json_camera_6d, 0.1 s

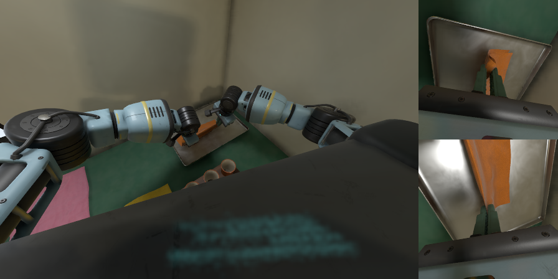R 50 -86 725, -17 34 92, -53 -82 20, 2. L -108 2 663, -18 33 93, -53 -83 19, 8. Base. Camera 607, 0 -58 -81
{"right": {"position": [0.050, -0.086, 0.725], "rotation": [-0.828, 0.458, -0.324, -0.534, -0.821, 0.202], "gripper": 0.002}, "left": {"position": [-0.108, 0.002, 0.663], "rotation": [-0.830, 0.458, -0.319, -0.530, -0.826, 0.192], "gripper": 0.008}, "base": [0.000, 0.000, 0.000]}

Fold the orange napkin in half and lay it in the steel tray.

{"right": {"position": [0.058, -0.071, 0.727], "rotation": [-0.827, 0.460, -0.323, -0.533, -0.824, 0.191], "gripper": 0.003}, "left": {"position": [-0.101, 0.017, 0.664], "rotation": [-0.830, 0.458, -0.320, -0.529, -0.828, 0.187], "gripper": 0.006}, "base": [0.000, 0.000, 0.000]}
